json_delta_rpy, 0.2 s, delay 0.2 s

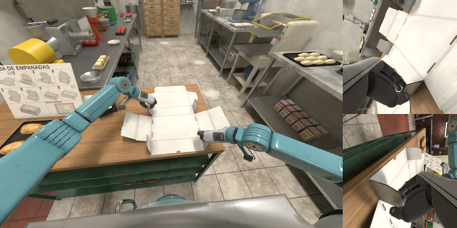R 393 -205 68, 64 -9 -77, 6 100 -7, 15, tips 15 31 124, 21 61 125, 4 61 125. L 604 86 72, 34 8 -94, -3 100 8, 13, tips 15 -32 125, 21 -59 126, 4 -61 125. Base. Camera 121 -7 559, 65 -6 -76, -9 -100 0

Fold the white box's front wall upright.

{"right": {"grip": 0.02, "thumb": {"thumb_x": 0.1, "thumb_y": 2.3, "thumb_z": 0.0}, "index": {"index_x": 0.0, "index_y": -3.0, "index_z": 0.1}, "middle": {"middle_x": 0.0, "middle_y": -4.0, "middle_z": 0.1}}, "left": {"position": {"x": -0.5, "y": 0.2, "z": -0.3}, "grip": 0.00, "thumb": {"thumb_x": 0.0, "thumb_y": -1.4, "thumb_z": 0.0}, "middle": {"middle_x": 0.0, "middle_y": 3.0, "middle_z": 0.1}}}
